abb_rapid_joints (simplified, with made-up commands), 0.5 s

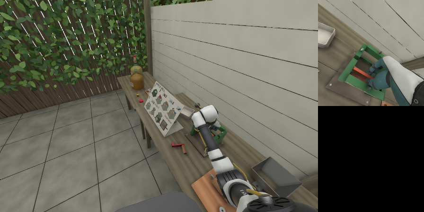R joints 16 26 94 -3 -100 73, 444 -462 905, -1 13 -99, 21 -97 -13, 4, tips 15 36 125, 25 55 126, 6 55 124, -10 43 56, -22 42 50. Torso joints 399. Base. Head -15 40. Camera 80 -28 1511, 74 -19 -65, -26 -97 0
MoveAbsJ [15.9,26.3,94.2,-2.7,-100.5,72.7], v10, fine, tool0;
g_MoveTo 3.8;
Set_thumb [15.0,36.3,125.0];
Set_index [24.7,54.7,126.2];
Set_middle [5.9,55.4,124.5];
Set_ring [-10.0,43.0,55.6];
Set_little [-22.0,41.8,50.5];
Set_torso [399.0];
Set_base [0.0,0.0,0.0];
Set_head [-14.8,39.6];

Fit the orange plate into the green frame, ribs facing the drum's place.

MoveAbsJ [16.0,26.1,94.2,-2.7,-100.6,72.5], v10, fine, tool0;
g_MoveTo 11.1;
Set_thumb [14.9,31.5,125.1];
Set_index [24.8,59.5,126.3];
Set_middle [6.2,60.1,124.8];
Set_ring [-10.2,43.2,55.5];
Set_little [-21.2,40.9,50.9];
Set_base [0.2,-0.1,0.0];
